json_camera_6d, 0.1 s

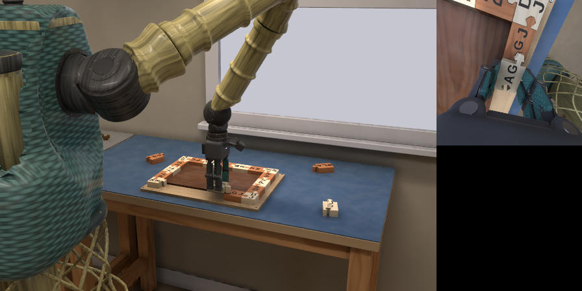R -1 117 1545, 1 95 32, -40 30 -87, 43. Base. Camera 678, -1 -95 -33
{"arm": {"position": [-0.001, 0.117, 1.545], "rotation": [0.917, 0.124, -0.379, -0.399, 0.300, -0.867], "gripper": 0.043}, "base": [0.000, 0.000, 0.000]}

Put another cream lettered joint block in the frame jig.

{"arm": {"position": [-0.001, 0.120, 1.546], "rotation": [0.917, 0.125, -0.379, -0.399, 0.301, -0.866], "gripper": 0.034}, "base": [0.000, 0.000, 0.000]}
